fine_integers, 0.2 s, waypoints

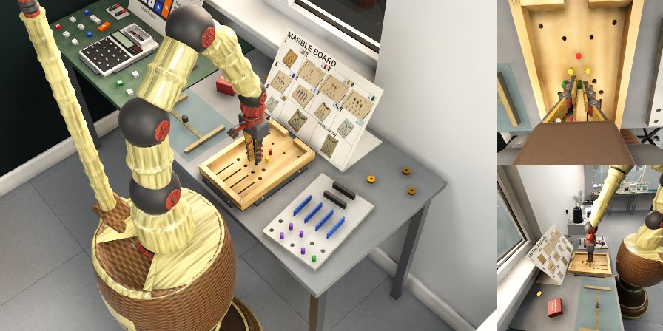R 447 74 53, 0 0 -100, -7 -100 0, 9. Camera -386 -840 1499, 42 48 -77, 71 -70 -5
44710,7399,5342,-31361,1052,-50,876

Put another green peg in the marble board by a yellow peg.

44654,7332,4890,-31363,1057,-47,0
